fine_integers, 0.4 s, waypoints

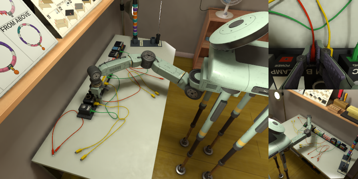R 836 171 55, 2 1 -100, -8 100 1, 10. Base. Camera 363 824 984, 21 -64 -73, -95 -31 -1
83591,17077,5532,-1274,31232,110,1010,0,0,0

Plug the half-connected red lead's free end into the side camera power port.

83580,17068,5533,-1273,31235,103,2510,16,3,-1
